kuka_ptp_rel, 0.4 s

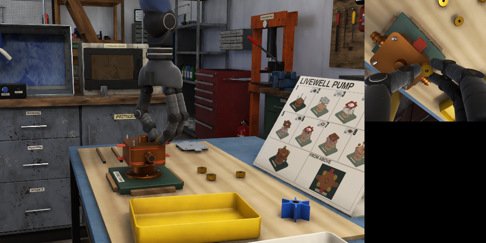R joints 126 19 -123 126 -55 16 -109, 581 -21 136, 0 0 -100, 52 -86 0, 13, tips 0 -19 176, 15 17 177, -15 17 178. Torso joints 656. Base. Camera 152 -927 331, 47 87 -16, 88 -47 1

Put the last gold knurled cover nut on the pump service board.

PTP_REL {A1 2.34, A2 -1.05, A3 -2.30, A4 0.46, A5 2.79, A6 0.50, A7 -41.49}
GRIP(0.0)
